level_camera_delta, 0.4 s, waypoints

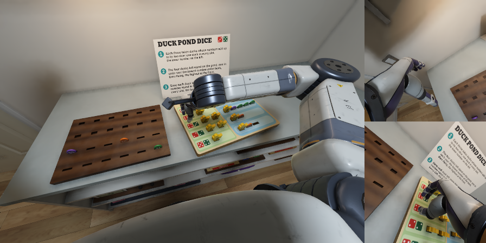R 21 382 338, 0 100 0, -29 0 96, 29, tips 15 25 125, 24 69 125, 7 69 125, -10 40 66, -21 39 59. L -508 65 367, 0 100 0, 25 0 -97, 96, tips 15 12 123, 21 -106 124, 4 -106 125, -13 -107 122, -28 -104 102. Base. Head -15 51. Camera 1283, 0 78 63, 100 0 0

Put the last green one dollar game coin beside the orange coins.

R385518399500502500500t500499500i500500500m500500500r500500500l500500500 L500500500500500500500 B500500500
